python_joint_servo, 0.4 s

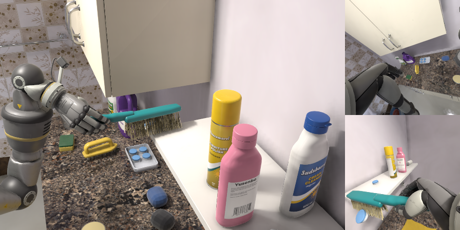R joints 60 3 6 110 -75 -112 69, 485 -411 1421, 57 -50 -66, -60 -80 9, 16, tips 14 26 104, 17 55 106, 2 55 105, -11 47 102, -23 50 91. L joints 135 18 -82 88 98 -101 72, 431 -19 1550, 0 0 -100, -100 0 0, 81, tips 13 10 103, 18 -89 104, 3 -89 105, -11 -90 102, -24 -88 86. Torso joints 384. Camera -138 -871 1877, 79 35 -50, 41 -91 1
right.servo_j([1.039, 0.045, 0.110, 1.912, -1.301, -1.949, 1.199])
right.gripper.move(0.016)
right.move_thumb(0.014, 0.026, 0.104)
right.move_index(0.017, 0.055, 0.106)
right.move_middle(0.002, 0.055, 0.105)
right.move_ring(-0.011, 0.047, 0.102)
right.move_little(-0.023, 0.050, 0.091)
left.servo_j([2.364, 0.310, -1.425, 1.534, 1.709, -1.767, 1.249])
left.gripper.move(0.081)
left.move_thumb(0.013, 0.010, 0.103)
left.move_index(0.018, -0.089, 0.104)
left.move_middle(0.003, -0.089, 0.105)
left.move_ring(-0.011, -0.090, 0.102)
left.move_little(-0.024, -0.088, 0.086)
torso.move(0.384)

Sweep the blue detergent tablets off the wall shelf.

right.servo_j([1.047, 0.021, 0.084, 1.883, -1.318, -1.958, 1.234])
right.gripper.move(0.001)
right.move_thumb(0.017, 0.052, 0.093)
right.move_index(0.017, 0.038, 0.100)
right.move_middle(0.003, 0.047, 0.102)
right.move_ring(-0.010, 0.047, 0.101)
left.servo_j([2.363, 0.311, -1.425, 1.535, 1.709, -1.767, 1.249])
